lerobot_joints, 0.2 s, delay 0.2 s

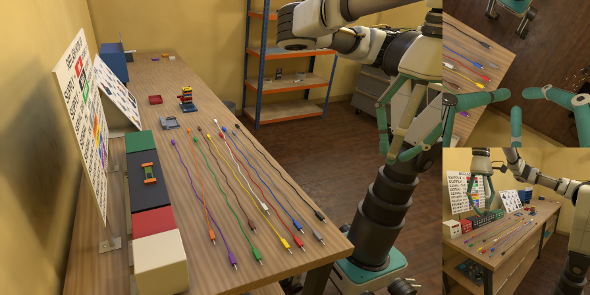R joints 105 -5 -68 98 105 -109 18, 403 224 301, 0 -1 -100, 0 100 -1, 20, tips 0 -16 200, 14 8 199, -14 8 199. Torso joints 316. Base. Camera 836 503 567, -28 -80 -53, -94 33 0
{"j1.pos": 105.3, "j2.pos": -5.3, "j3.pos": -67.8, "j4.pos": 98.0, "j5.pos": 105.0, "j6.pos": -108.8, "j7.pos": 17.9, "grip.pos": 11, "thumb_x.pos": 0.0, "thumb_y.pos": -15.7, "thumb_z.pos": 199.5, "index_x.pos": 14.3, "index_y.pos": 8.2, "index_z.pos": 199.4, "middle_x.pos": -14.3, "middle_y.pos": 8.2, "middle_z.pos": 199.4, "t1.pos": 316.0, "forward.pos": 0.0, "left.pos": 0.0, "turn_left.pos": 0.0}

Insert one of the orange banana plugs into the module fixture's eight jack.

{"j1.pos": 105.4, "j2.pos": -6.1, "j3.pos": -68.0, "j4.pos": 97.0, "j5.pos": 104.7, "j6.pos": -108.8, "j7.pos": 17.7, "grip.pos": 12, "thumb_x.pos": 0.0, "thumb_y.pos": -15.9, "thumb_z.pos": 199.6, "index_x.pos": 14.6, "index_y.pos": 8.6, "index_z.pos": 199.9, "middle_x.pos": -14.6, "middle_y.pos": 8.6, "middle_z.pos": 199.9, "t1.pos": 315.9, "forward.pos": -0.1, "left.pos": -2.7, "turn_left.pos": 0.0}
